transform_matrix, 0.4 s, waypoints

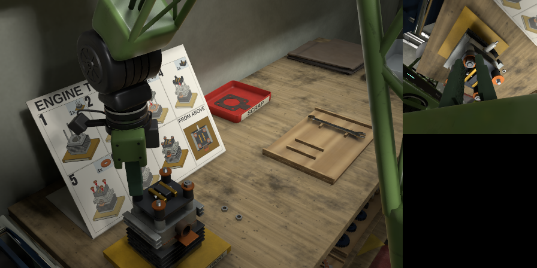R 584 157 170, 0 0 -100, 95 -31 0, 19. Base. Camera 66 285 614, 76 -37 -54, -44 -90 -1
matrix: 0.313 0.950 0.003 0.584 0.950 -0.313 0.001 0.157 0.002 0.002 -1.000 0.170; gripper: 0.019
base: 0.000 0.000 0.000

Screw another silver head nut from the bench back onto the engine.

matrix: -0.337 0.941 0.001 0.584 0.941 0.337 0.002 0.157 0.002 0.002 -1.000 0.170
base: 0.001 0.000 0.001
